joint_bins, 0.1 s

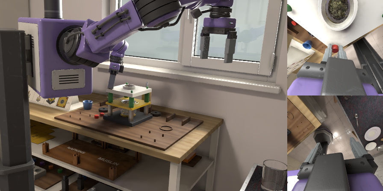R joints 161 65 35 99 -21 -124 66, 451 -400 419, 0 0 -100, 0 -100 0, 94. L joints 83 64 92 119 -51 -118 65, 408 252 195, -15 8 -99, -50 -87 1, 23. Torso joints 822. Base. Camera -255 -1058 515, 54 81 -24, 84 -54 4

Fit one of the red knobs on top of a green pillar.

127 128 128 128 128 128 128 255 128 127 127 127 128 127 129 0 128 128 128 128
